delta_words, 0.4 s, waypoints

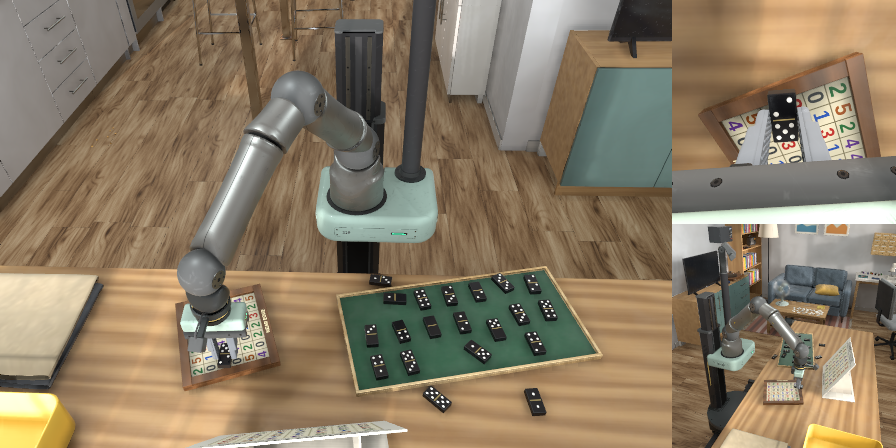R -236 846 589, 0 100 0, -100 0 -2, 24. Base. Camera 912, -2 66 75, 100 3 0

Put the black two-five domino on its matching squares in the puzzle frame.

R left 61 down 11 away 8 ccw 15 close 8 B500500500
